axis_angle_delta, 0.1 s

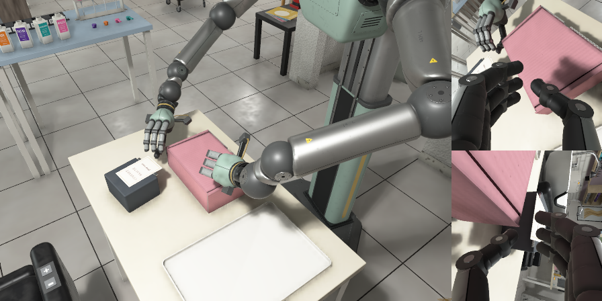R 660 27 79, 43 84 -34, 16 30 94, 22, tips 0 -20 145, 23 19 147, 0 19 146, -23 19 147. L 532 245 163, 12 -83 -55, -81 23 -54, 9, tips 0 14 144, 23 -13 146, 0 -13 146, -23 -14 146. Base. Camera 735 883 805, -26 -71 -66, -94 34 0

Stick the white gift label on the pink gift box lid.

right position: 0.0 0.0 0.0; gripper: 2.2; thumb: 0.0 0.0 0.0; index: 0.0 0.0 0.0; middle: 0.0 0.0 0.0; ring: 0.0 0.1 0.0
left position: 0.0 0.0 0.0; rotation: -0.03 0.03 -1.00 0.1; gripper: 0.3; thumb: 0.0 -0.6 -0.2; index: 0.0 0.4 -0.1; middle: 0.0 0.4 -0.1; ring: 0.0 0.4 -0.1
base: 0.0 0.0 0.0
